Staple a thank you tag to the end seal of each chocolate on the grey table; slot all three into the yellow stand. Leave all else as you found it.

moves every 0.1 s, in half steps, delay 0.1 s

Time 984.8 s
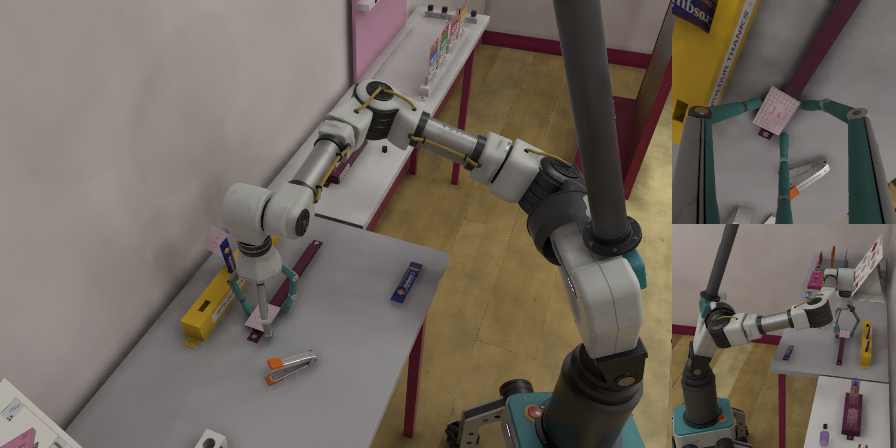C543 R455734433500600500592500460064t500455700i530518699m470518699e511660506

Ri496497500m504497500
Ri497498500
hold
hold
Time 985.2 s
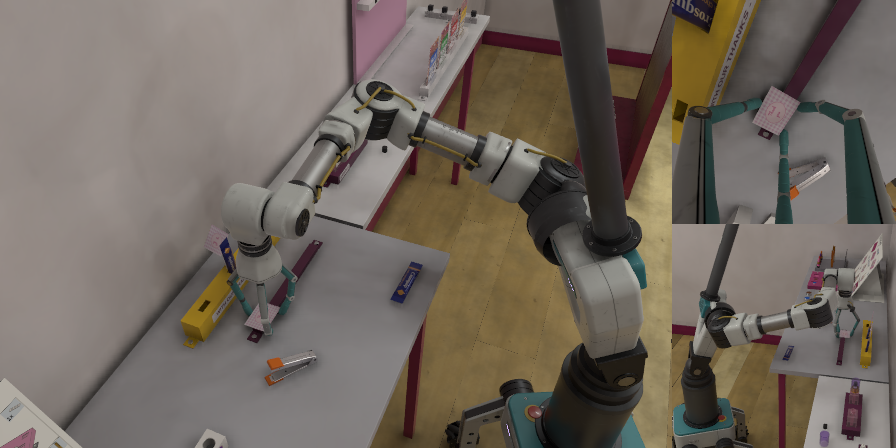C543 R455734433500600500592500460056t500455700i525515699m475515699e511660506

hold
hold
R502494498
R501488494500502500500
R494476481500508500500e495490477
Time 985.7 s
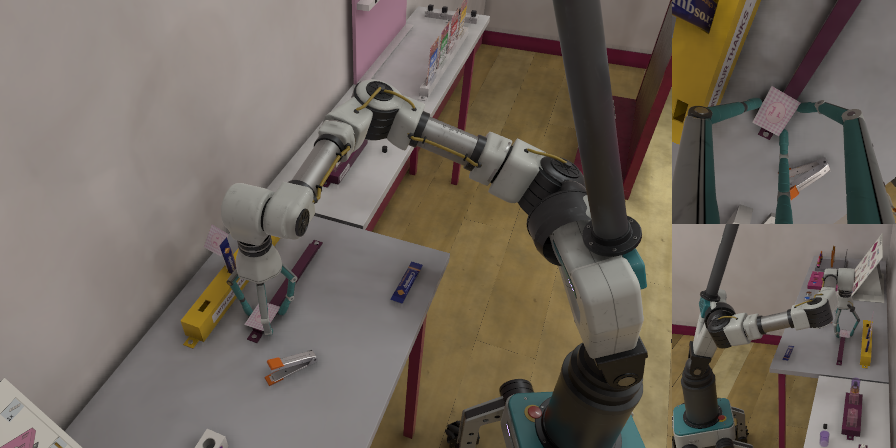C543 R454734433500600500592500460055t500455700i525514699m475514699e511660506

R486464464500514500500e490484457
R474454440500524500500e484480426
R466450419500532500500e481484404
R460452400500538500500e479488380
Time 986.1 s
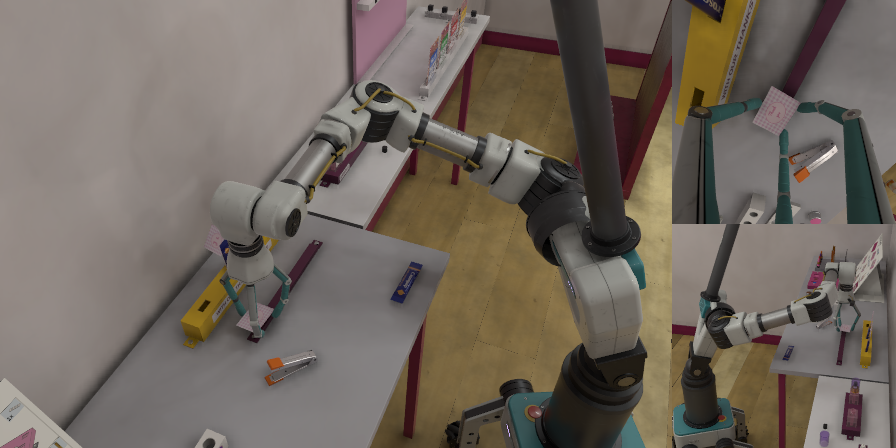C543 R452729428500600500589500454055t500455700i525514699m475514699e510657500

R459458388500540502500e482494365
R464472383500542502500e487502357
R474484381500542502500e495508358
R491506387500542502500
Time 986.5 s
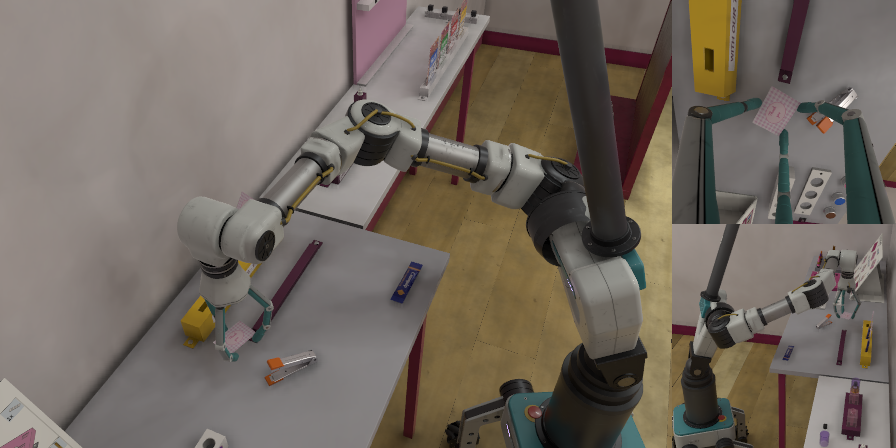C543 R444722408500600500573500432055t500455700i525514699m475514699e508655478

R507526400500540502500
R523542427500534502500
R532546452498528502500
R532538477498518500500
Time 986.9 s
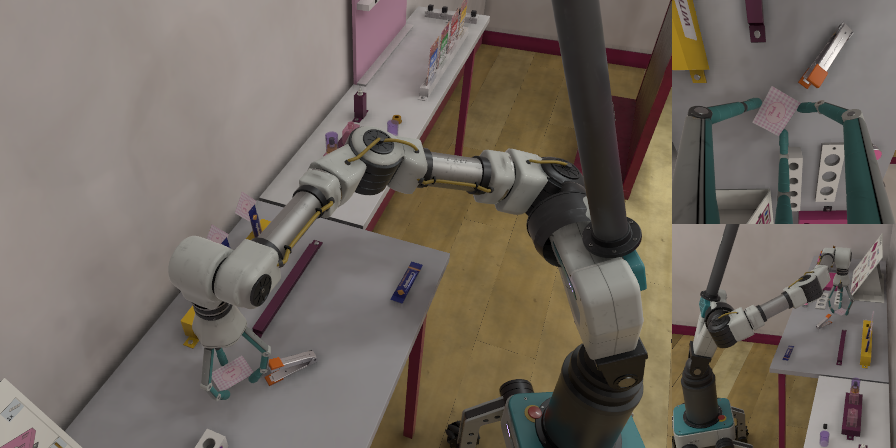C543 R445727391500600501555501417055t500455700i525514699m475514699e508657460

R525526490498510500500
R516514498
R508506500500502500500
hold
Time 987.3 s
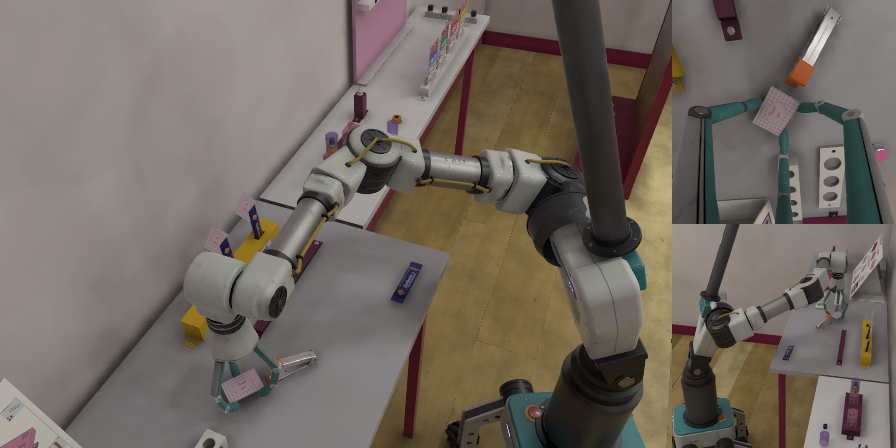C543 R448731390500600500550500413055t500455700i525514699m475514699e507658462

R503498497
hold
hold
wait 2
R509500502e501500504
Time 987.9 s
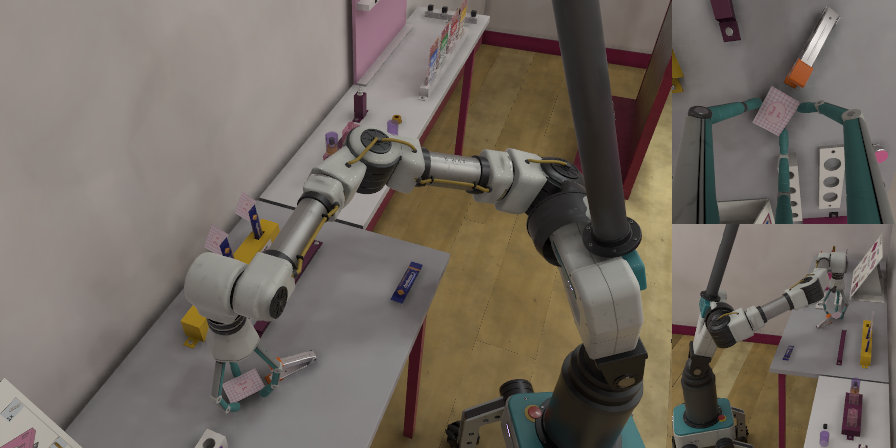C543 R449732390500600500550500413055t500455700i525514699m475514699e507659462

R516502509e501494514
R531506518
R542508525500498500500
R554510533
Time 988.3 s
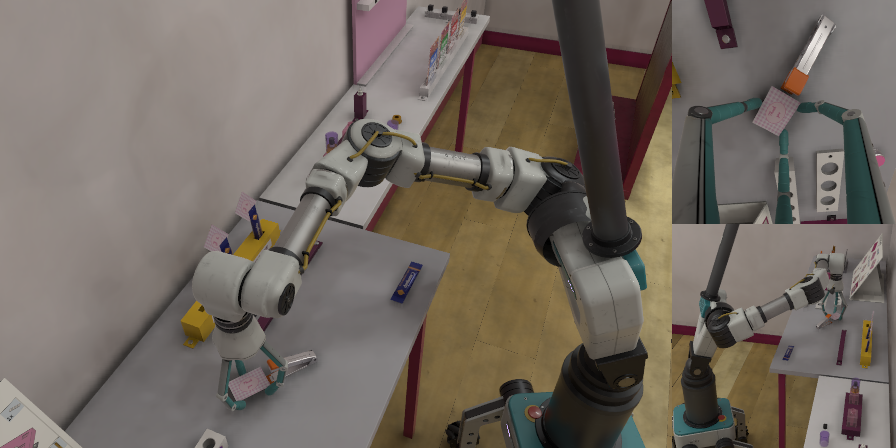C543 R451732391500600500550500413055t500455700i525514699m475514699e507657465

R561510536
R561508534e504488556
R553504527
R539502520
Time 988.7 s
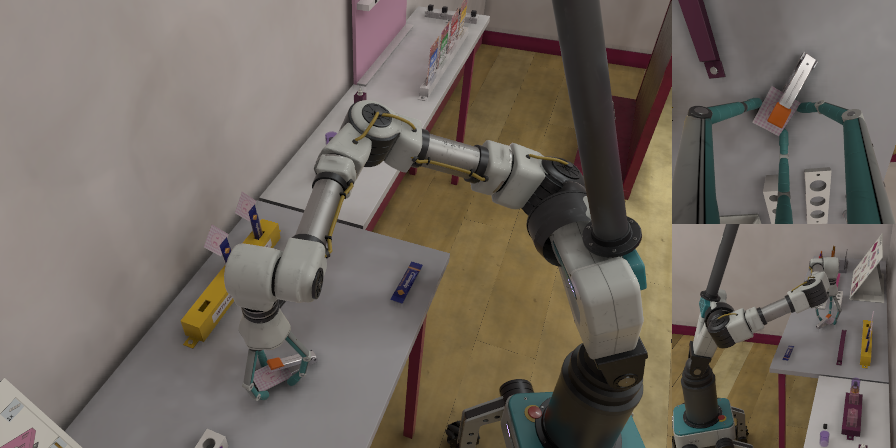C543 R461734398499600500550500414055t500455700i525514699m475514699e508654477

R527500512
R516500507
R509498502
hold
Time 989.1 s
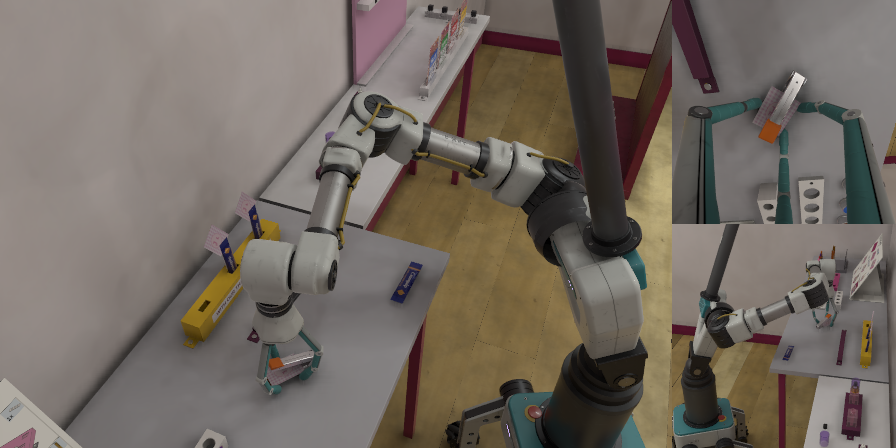C543 R466735400500600500550500414055t500455700i525514699m475514699e509653482

hold
R502496498t500505499i510506500m491506500
R502494498t500499499i514508500m486508500
R502490500t500493500i518510500m483510500
R504484501t500490500i512507500m487507500
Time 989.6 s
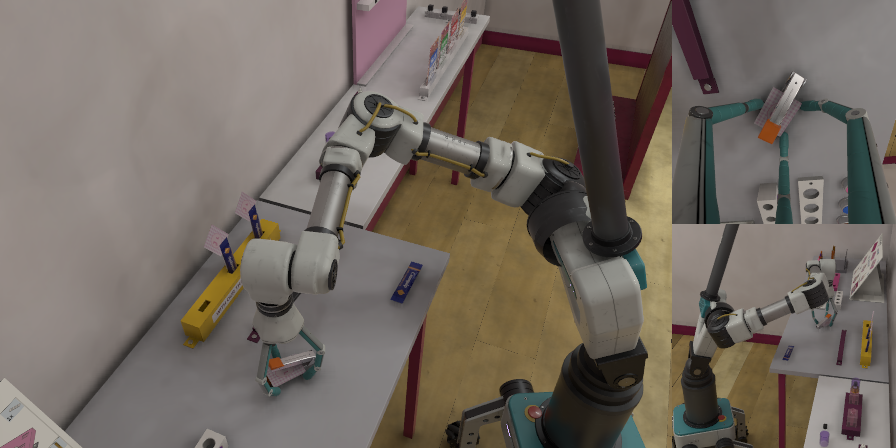C543 R466735400500600500550500414066t500458699i533519699m467519699e509653482

R514474509500496500500i507504500
R527466519500490500500
R545462535500484500500e516476546
R561462552502478500500
